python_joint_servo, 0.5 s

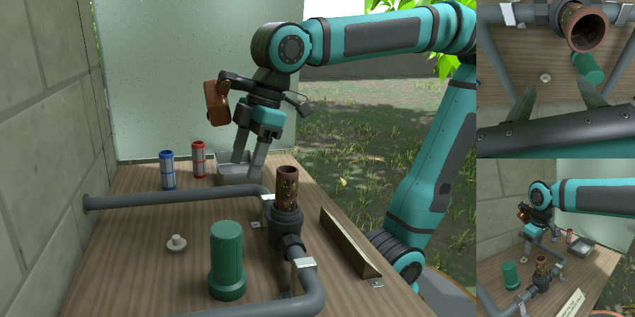R joints 1 -22 117 1 68 -4, 502 -6 202, 29 1 -96, -4 100 -1, 68. Camera 718 520 452, -33 -86 -38, -93 36 0
arm.servo_j([0.019, -0.376, 2.035, 0.013, 1.184, -0.063])
arm.gripper.move(0.068)

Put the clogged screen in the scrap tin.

arm.servo_j([-0.105, -0.500, 2.088, -0.005, 1.261, 0.006])
